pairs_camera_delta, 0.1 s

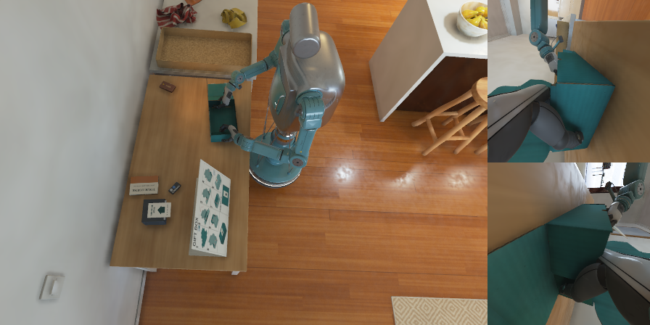R -175 -361 1815, -79 28 54, 5 91 -40, 0, tips 14 39 124, 22 50 125, 5 53 125. L -124 -158 1704, -73 22 65, 13 97 -19, 41, tips 15 -21 124, 21 -77 125, 4 -77 125. Base. Camera 1544, 6 -40 -91

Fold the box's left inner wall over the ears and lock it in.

R: position x=+0 y=+3 z=+8 rotation rx=+0.3 ry=-0.8 rz=+0.2 thumb thumb_x=+5 thumb_y=+28 thumb_z=-13 index index_x=-4 index_y=-19 index_z=-9 middle middle_x=+0 middle_y=-9 middle_z=-5 | L: position x=-6 y=+7 z=+5 rotation rx=-6.0 ry=+0.7 rz=-0.7 grip=-6 thumb thumb_x=+0 thumb_y=-3 thumb_z=+0 index index_x=+0 index_y=+4 index_z=+0 middle middle_x=+0 middle_y=+2 middle_z=+0 | base forward=+0 left=+0 turn_left=+0.0
